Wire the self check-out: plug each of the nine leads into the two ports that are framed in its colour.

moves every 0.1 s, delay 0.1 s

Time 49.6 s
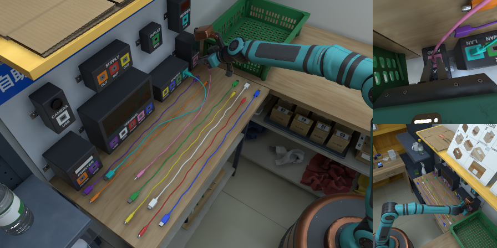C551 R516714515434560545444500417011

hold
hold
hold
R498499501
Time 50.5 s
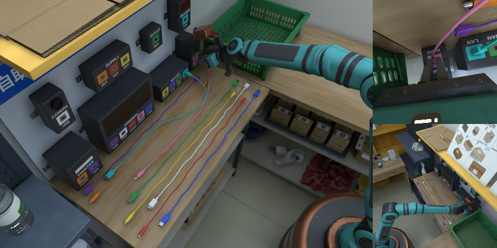C551 R516714515434559545444500417017

hold
R502497498
R504493496
R507487494
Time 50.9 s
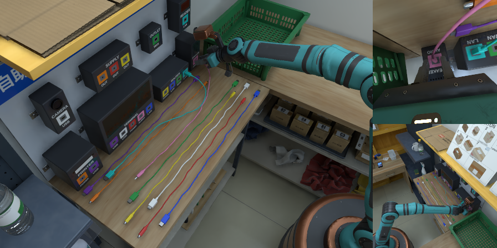C551 R516714515433559546444500417030

R511475490
R514464484
R512452469500497500500
R505447451500493500500
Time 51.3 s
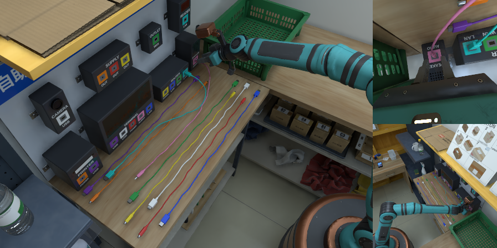C551 R518710514433559546444500417030

R491455434500487500500
R477467423500482499500
R464482417500478499500
R457492415499476498500
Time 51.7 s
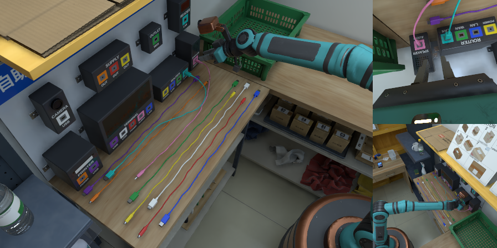C551 R517695497429559539452500412030

R454497413499475498500
R453498413498475498500
R454498412499475499500
R454499412498474499500
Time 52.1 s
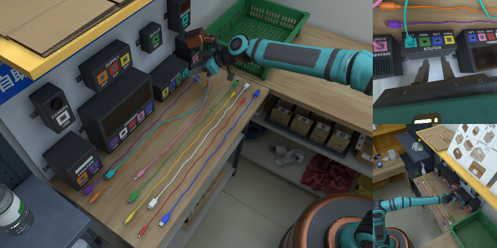C551 R504693471423561520475501403030

R454499412499474500500
R453499413499473500500
R454499413499474500500
R454499413499473500500
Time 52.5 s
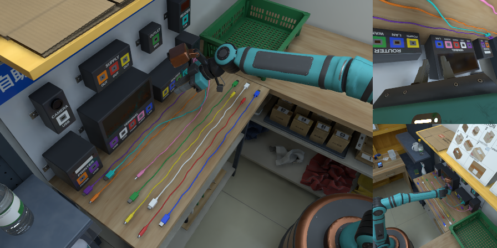C551 R490693445421562499502500400030

R455499413499474500500
R455499413499473501500
R456499413499473501500
R456498413499473502500
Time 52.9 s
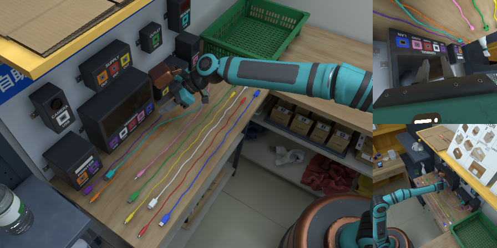C551 R476693419425562477528500404030

R456499413499473502500
R455500414499473502500
R453505418499474502500
R450513425498475502500
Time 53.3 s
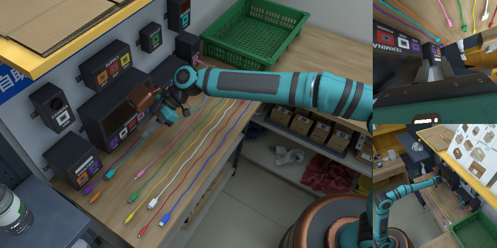C551 R462693393433561457554500416030

R446528443498480502500
R444541463498486501500
R451545485499492501500
R462541499
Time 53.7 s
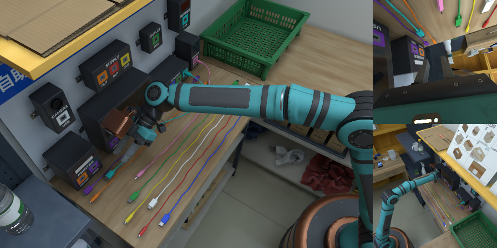C551 R446699374444560443571500430030

R477528506
R487517506
hold
R498503502
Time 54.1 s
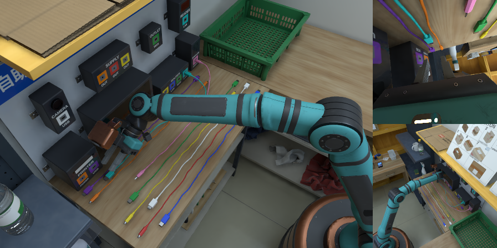C551 R436710374446559441574500432030

hold
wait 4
R501498501
hold
R502498501
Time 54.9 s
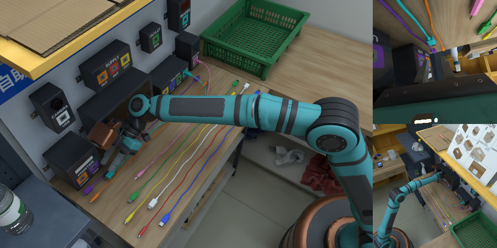C551 R436712375445559441574500432030

R502499501
hold
hold
hold
R501510500
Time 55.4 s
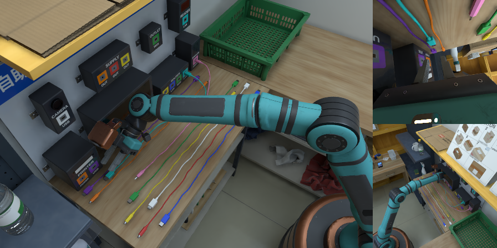C551 R436712375445559441574500432030

R501522500500501500500
R501529500
R501528500
R502520500
